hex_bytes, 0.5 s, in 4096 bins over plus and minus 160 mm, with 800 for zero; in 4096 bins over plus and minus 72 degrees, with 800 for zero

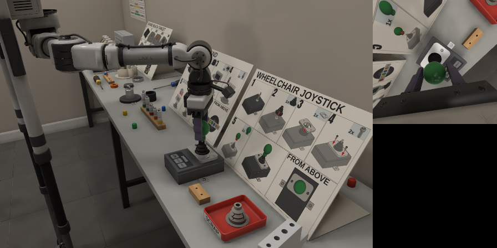R 27 417 821, 1 100 1, -29 1 -96, 55. Base. Camera 541, -2 43 90, 100 4 0

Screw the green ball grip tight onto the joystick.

8008008007FF800804E5B800800800
